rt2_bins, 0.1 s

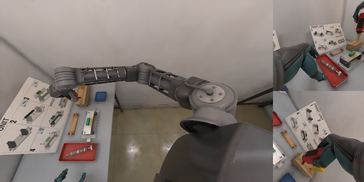R 645 -118 1094, 24 -28 -93, 76 65 0, 37, tips 16 19 125, 21 70 126, 4 70 125, -13 68 122. L 409 188 962, 32 -44 -84, -94 -27 -22, 72, tips 15 -3 124, 21 -90 125, 4 -90 125, -13 -91 121. Camera 189 -59 1591, 21 -43 -88, -90 -44 0

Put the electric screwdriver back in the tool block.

0 143 120 129 128 128 128 198 128 130 127 128 127 128 128 127 128 128 128 128 128 128 128 128 128 128 64 128 128 128 128 128 128 128 128 128 128 128 128
